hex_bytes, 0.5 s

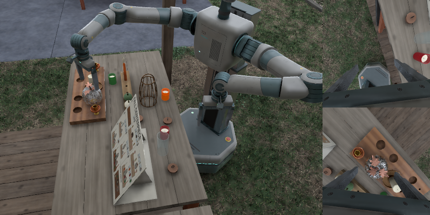R -397 893 1116, 0 100 0, -74 0 67, 128. L 271 916 836, 1 100 0, -100 1 -1, 128. Base. Camera 1065, 1 70 72, 100 -2 0

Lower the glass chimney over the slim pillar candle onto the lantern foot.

7D343642B8068577DC0028018067FD80080080000B800800800
